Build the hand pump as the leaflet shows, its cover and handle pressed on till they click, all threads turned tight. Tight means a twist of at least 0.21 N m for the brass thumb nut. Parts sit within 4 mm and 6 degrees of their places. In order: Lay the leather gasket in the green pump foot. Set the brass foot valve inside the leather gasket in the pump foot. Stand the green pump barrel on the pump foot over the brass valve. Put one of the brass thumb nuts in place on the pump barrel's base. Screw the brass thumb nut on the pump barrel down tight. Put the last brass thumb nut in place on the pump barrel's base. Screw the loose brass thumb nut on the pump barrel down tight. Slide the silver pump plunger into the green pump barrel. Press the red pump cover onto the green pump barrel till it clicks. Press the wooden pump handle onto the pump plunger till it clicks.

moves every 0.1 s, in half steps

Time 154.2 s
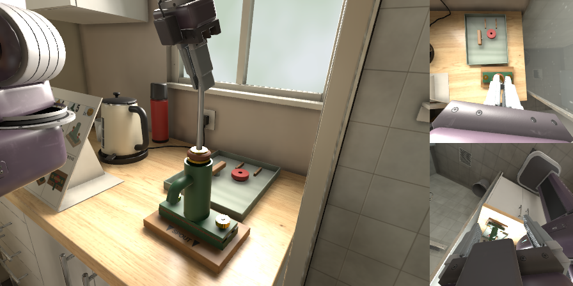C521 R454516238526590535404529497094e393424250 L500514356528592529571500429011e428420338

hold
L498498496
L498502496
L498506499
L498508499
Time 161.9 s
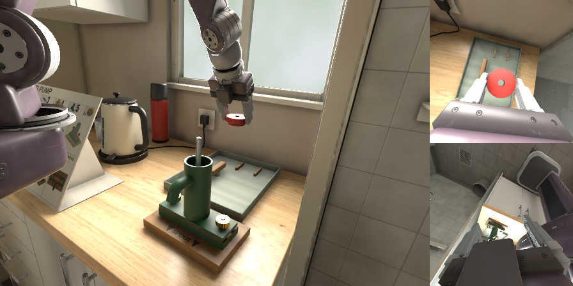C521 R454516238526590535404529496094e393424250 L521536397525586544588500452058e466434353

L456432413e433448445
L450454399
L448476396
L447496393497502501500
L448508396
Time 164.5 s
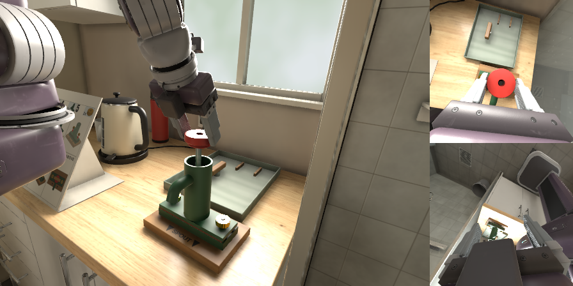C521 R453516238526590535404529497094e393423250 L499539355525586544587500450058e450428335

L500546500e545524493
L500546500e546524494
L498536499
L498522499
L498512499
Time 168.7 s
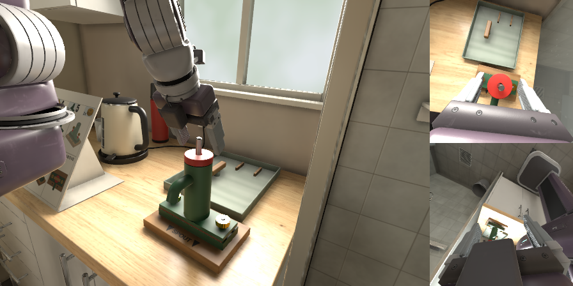C521 R454516238526590535404529497094e393424250 L500542357525587543587500450073e456430335

hold
hold
L500498500501500498460
L500498500500500500460
L497500501500500500464
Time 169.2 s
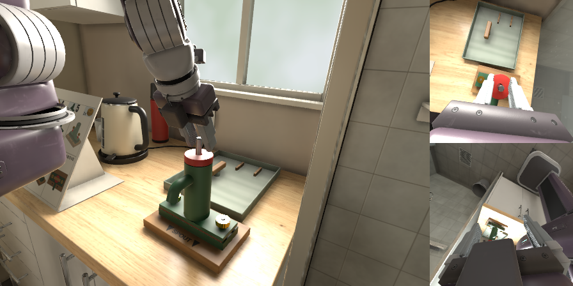C521 R454516238526590535404529497094e393424250 L500542357525586544587500450023e455430335

L497500501
hold
hold
L498504499
L500516500
L500518500
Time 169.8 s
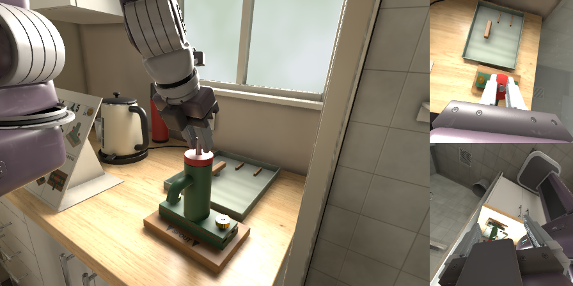C521 R454516238526590535404529497094e393424250 L500543357525586544587500450023e457431335

hold
hold
L497510501
L497514501
L497518501
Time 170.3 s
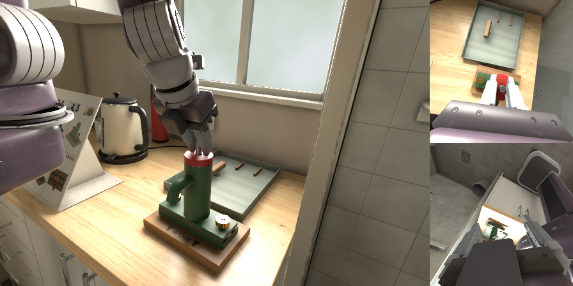C521 R453516238526590535404529497094e393424250 L500545357526586544587500450023e457432335

L498522499
hold
hold
L500514500
L498506499
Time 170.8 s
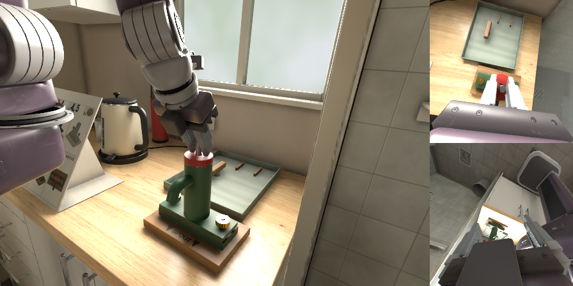C521 R453516238526590535404529497094e393424250 L500545357526585545587500450022e458432335

hold
hold
hold
hold
L498512499
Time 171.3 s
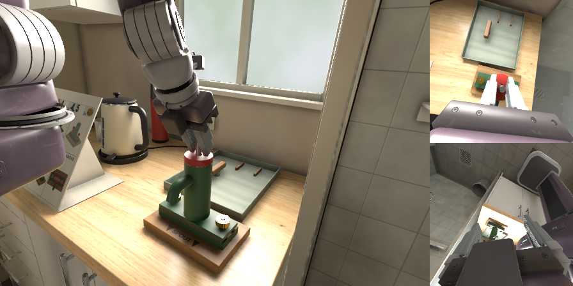C521 R453516238526590535404529497094e393424250 L500545357525586544587500450023e457432335

L498518499
L500524500
L500528500
hold
hold
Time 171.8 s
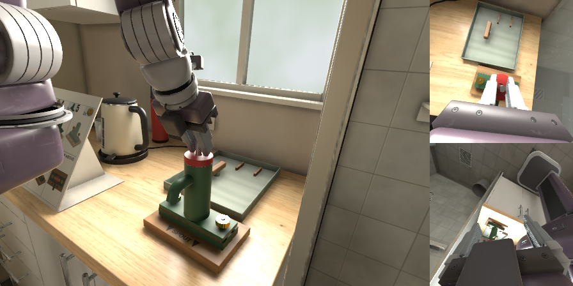C521 R453516238526590535404529497094e393424250 L500545357526585546587500450023e458433334

L500518500
L498510499
L498508499
hold
L498508499497500501500
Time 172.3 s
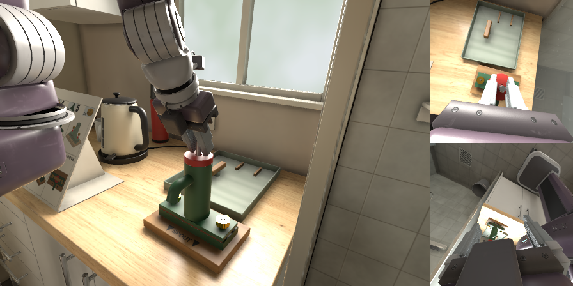C521 R453516238526590535404529497094e393424250 L500545357526586545587500450023e457432335

hold
L498504499
L498490496
L495470492
L493438488
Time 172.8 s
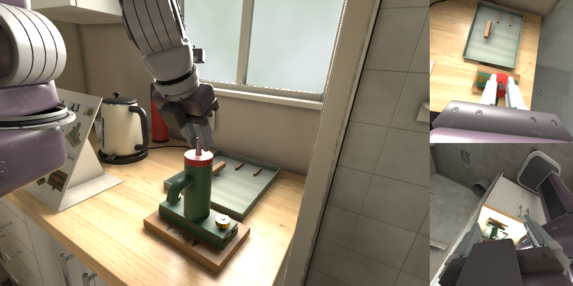C521 R454516238526590535404529497094e393424250 L500540356525586544587500450023e455430335

L490422494500500500503
L492440523
L499470561500500500504
L507506593
L514536608502502501505
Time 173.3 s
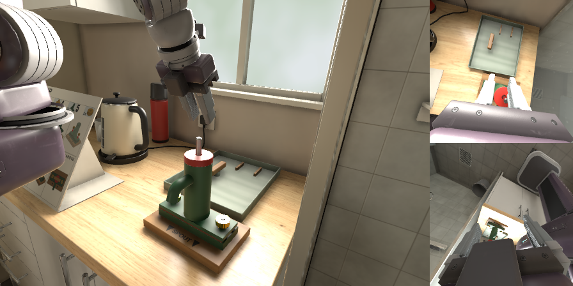C521 R453516238526590535404529497094e393424250 L499531367526587543586499450030e446424339

L513552613
L512554612503500499504
L508556610503500499500
L508558607
L510570599501502498500
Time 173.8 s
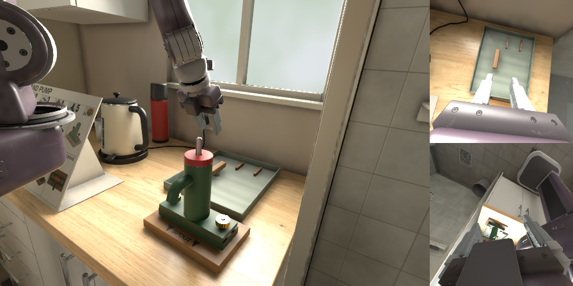C521 R454516238526590535404529497094e393424250 L504549399525587543586500449039e459437354

L511580587
L509588565
L505588544503500499500
L504570524
L502546508
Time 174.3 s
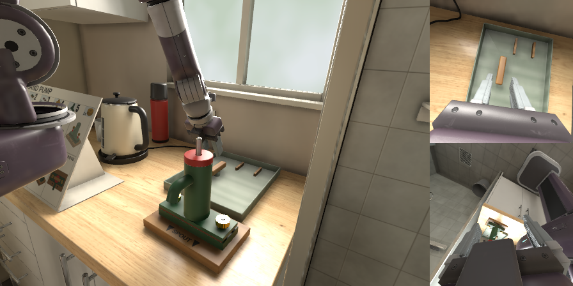C521 R454516238526590535404529497094e393424250 L507570413526587543585500448039e466458366

L500522500
hold
hold
hold
L503512507500502500500
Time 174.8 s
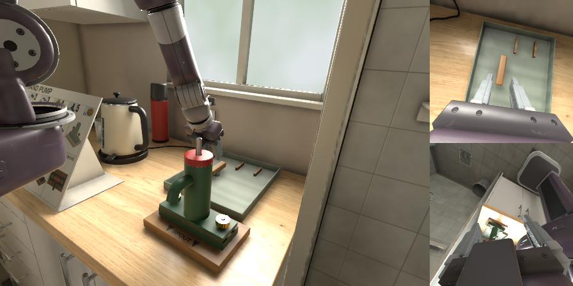C521 R454516238526590535404529497094e393424250 L507572413526586543585500448039e466462366

L507526514
L509538520500502500500
L511546524
L512546522
L511540519
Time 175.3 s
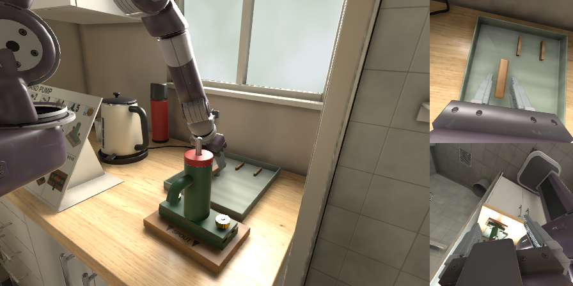C521 R454516238526590535404529497094e393424250 L511584419526587542585500447039e469472371

L507528514
L505516508
L499506502
L498500499
hold
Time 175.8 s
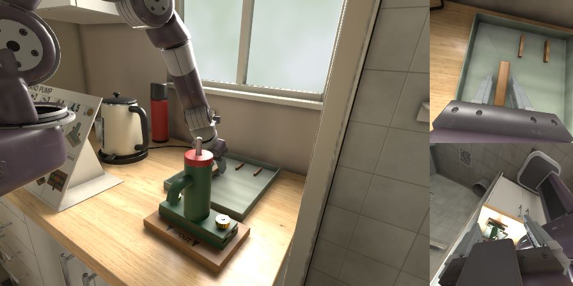C521 R454516238526590535404529497094e393424250 L512588420527586543585500447039e471477373

hold
L498498499500500500462
hold
L498498499
hold
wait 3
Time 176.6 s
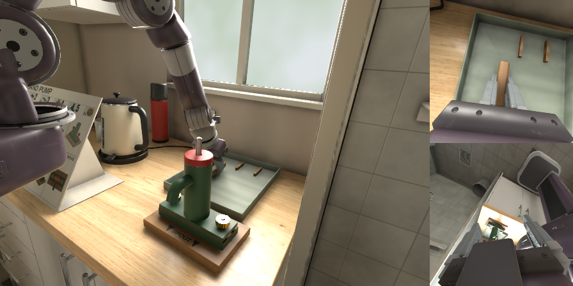C521 R454516238526590535404529497094e393424250 L512588421527587542585500447021e471477373

hold
L498494499
L498480499
L498460496500502500500
L498436489500510500500
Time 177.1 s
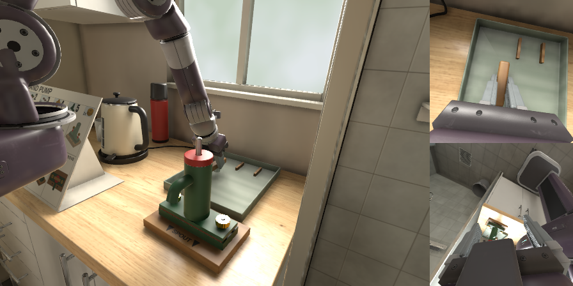C521 R454516238526590535404529497094e393424250 L512582420527587542584500445021e470474372

L495416478500522500500
L494400468500538500500
L494390461499552502500
Re500498500 L492390457499564502500e425446450
L492392457499570502500e433450457
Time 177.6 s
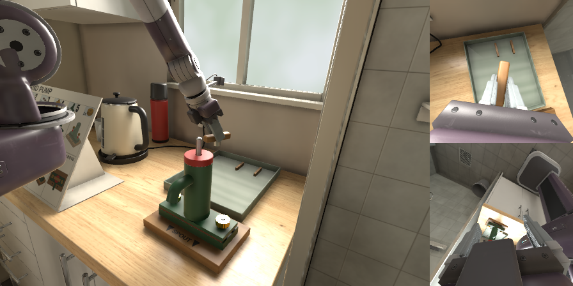C521 R454516238526590535404529497094e393423250 L510557412541586529558500418021e454456361

Re499502502 L494396454499572502500e457438475
Re494506501 L493402448499574502500e471430486
Re496506502 L488410438497574501500e476436485
Re499504502 L482418424497574501500e479442482
Re499504502 L477442402497574501500e482450477
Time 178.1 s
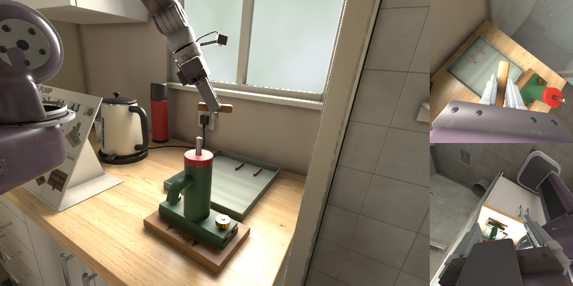C521 R454516238526590535404529496094e393424250 L507530394550587494487501401021e445440355

L472464387499570502500e484458473
L471482386497562501500e487464473
L472494392497552501500e489472476
L479500418498536499500e490480482
Re504494498 L485500445498520499500e493486488
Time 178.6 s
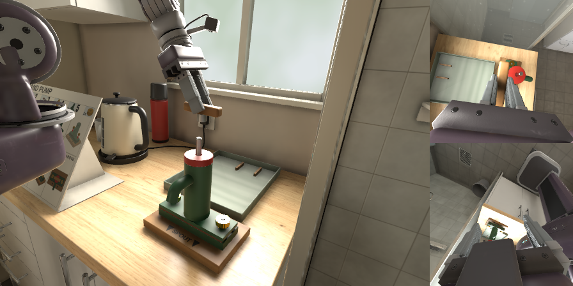C521 R454516238526590535404529496094e392425250 L500528368542587473445501416021e441431347

L491498473497510501500e498492496
Le500498500
hold
hold
L499500483
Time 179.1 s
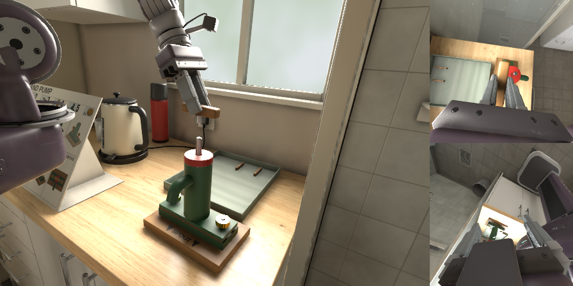C521 R454516238526590535404529497094e393424250 L499527366541586471443500418021e440430347

L501500465
L503500450
L503502443
L502506456
L501510477498498499500
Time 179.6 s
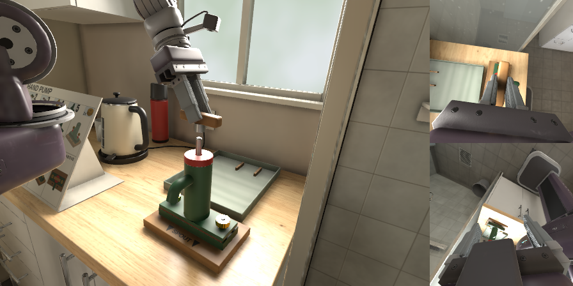C521 R454516238526590535404529497094e393424250 L500529354541587472443500418021e439428343

L498508492
L498502499500500500500
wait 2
L498498499
hold
Re500502500 L498502499e507496504
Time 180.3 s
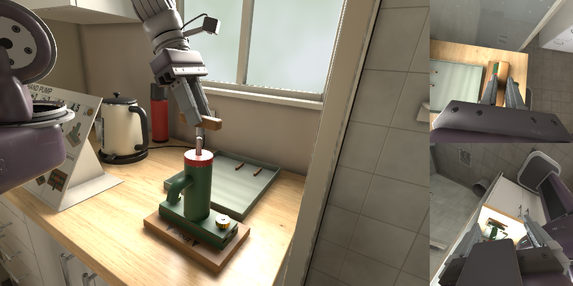C521 R454516238526590535404529497094e393424250 L500530353541587472444500417021e439428343

L500506500e509498508
L500512500e511502509
L498516499e514502511
Re501500498 L498518499e517500514
L499518502e516506512
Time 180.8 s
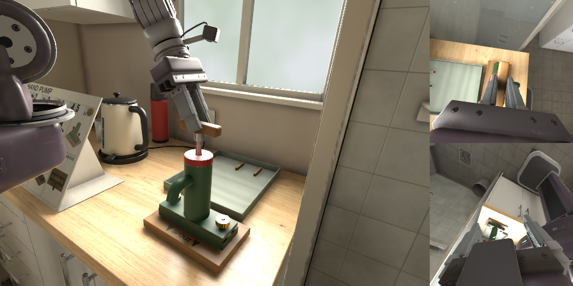C521 R454516238526590535404529497094e393424250 L500533353541587472444500417021e443428346

L500514500e511506509
L498506499e505502503
Le502500501
hold
hold
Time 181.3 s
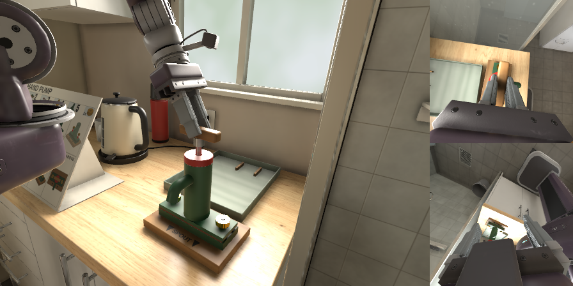C521 R454516238526590535404529497094e393424250 L500536353541587472444500417021e444428347

hold
hold
L500500500
L502500501
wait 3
L500502500
L500504500
Re500502500 Le508498505
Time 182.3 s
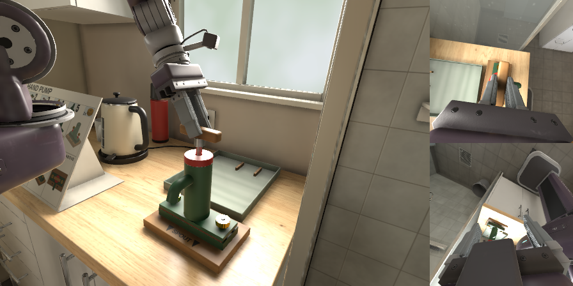C521 R453516238526590535404529497094e393424250 L500536353541586471444500417021e445429347

hold
hold
hold
L501510498
L501514498
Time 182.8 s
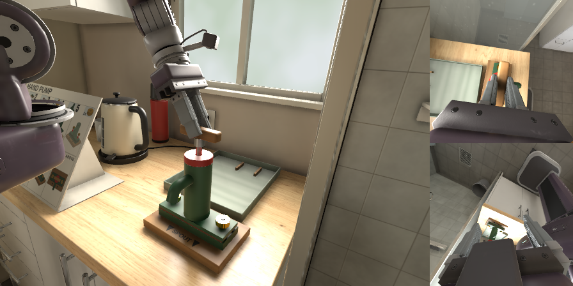C521 R453516238526590535404529497094e393424250 L500536353542586471444500417021e446428348

Re500502500 L501518498e515504510
L503520499e517506511
L503522499e513508509
L503518499e508508505
Re500502500 L503512499e508502503
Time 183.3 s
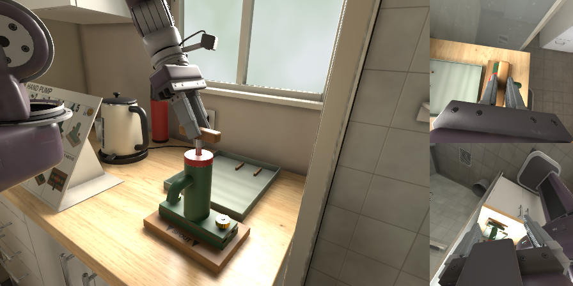C521 R453516238526590535404529497094e393424250 L500536353542586471444500417021e447428349

L503506499
L501504498
L501504498
hold
hold
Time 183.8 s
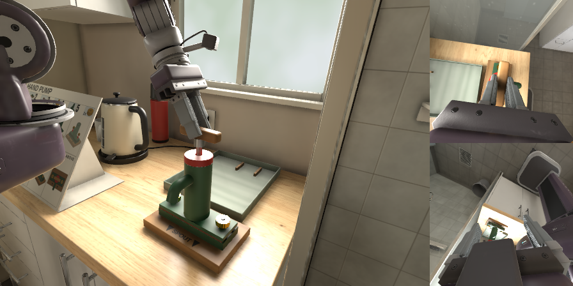C521 R453516238526590535404529497094e392425250 L500536353542586471444500417021e447428349

L500504500502500501518
hold
hold
L499500497500500500500
L496490500
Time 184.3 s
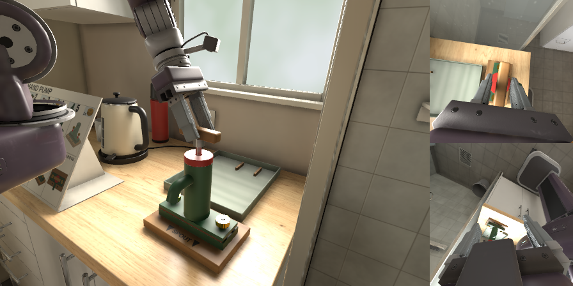C521 R454516238526590535404529497094e392425250 L500537353541587472444500417039e447428349

L491474504
Re500502500 L491452511500500500509e474474486
L493430519
L497422531500500500512
L503428547
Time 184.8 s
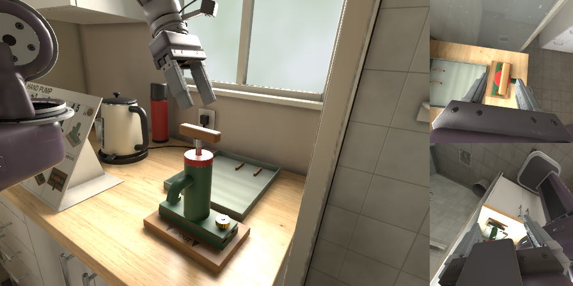C521 R453516238526590535404529497094e392425250 L499521359542586472444500417060e439422344

L509450553
L511478550
L507496533
L503500514
hold
